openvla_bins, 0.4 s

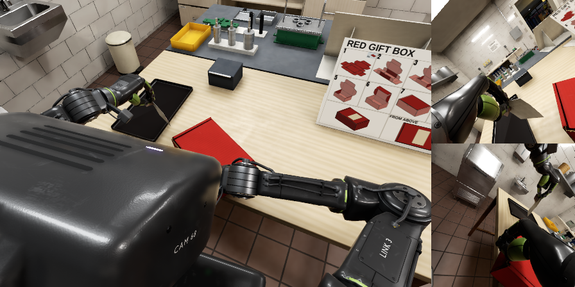R -45 128 709, -8 54 84, -74 -60 31, 0, tips 17 50 121, 25 52 126, 6 45 122, -10 43 56, -22 42 51. L -205 -138 778, 28 20 94, -39 92 -8, 0, tips 16 -41 122, 22 -50 124, 6 -49 123, -9 -40 60, -21 -39 54. Base. Camera 1549, -5 -63 -77

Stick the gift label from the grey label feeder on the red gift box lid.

155 118 142 128 128 128 0 128 128 128 128 128 128 128 128 128 128 128 128 128 128 128 128 128 128 128 128 128 0 129 126 127 128 130 128 128 129 127 127 127 127 128 127 127 128 128 128
